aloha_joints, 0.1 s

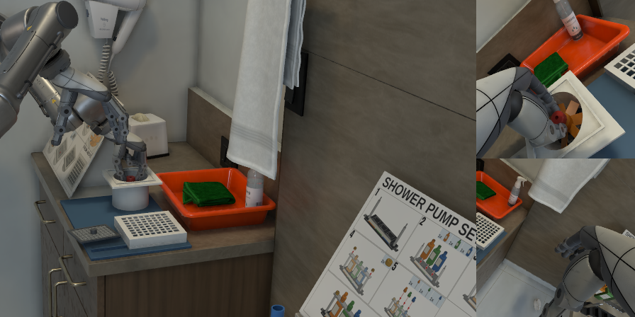R joints 59 76 -23 114 -105 94 -135, 553 -293 362, 0 0 -100, 100 0 0, 104, tips 9 -10 133, 25 112 135, 7 113 135, -11 113 131. L joints 83 52 -105 96 45 -46 87, 754 193 87, 0 1 -100, -100 3 0, 8, tips 16 -33 134, 17 -69 135, 7 -47 72, -11 -44 64. Torso joints 717. Base. Camera 293 -1726 818, 35 88 -32, 93 -35 6
[1.447, 0.902, -1.825, 1.669, 0.785, -0.798, 1.519, 0.08, 0.016, -0.033, 0.134, 0.017, -0.069, 0.135, 0.007, -0.047, 0.072, -0.011, -0.044, 0.064, 1.024, 1.323, -0.397, 1.987, -1.839, 1.646, -2.356, 1.00, 0.009, -0.010, 0.133, 0.025, 0.112, 0.135, 0.007, 0.113, 0.135, -0.011, 0.113, 0.131, 0.717, 0.000, 0.000, 0.000]

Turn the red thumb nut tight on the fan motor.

[1.442, 0.915, -1.819, 1.663, 0.807, -0.744, 1.456, 0.08, 0.016, -0.033, 0.133, 0.017, -0.069, 0.134, 0.007, -0.047, 0.074, -0.011, -0.044, 0.066, 1.024, 1.323, -0.397, 1.987, -1.840, 1.646, -2.356, 1.00, 0.009, -0.010, 0.133, 0.025, 0.112, 0.135, 0.007, 0.113, 0.135, -0.011, 0.113, 0.131, 0.717, 0.000, 0.000, 0.000]
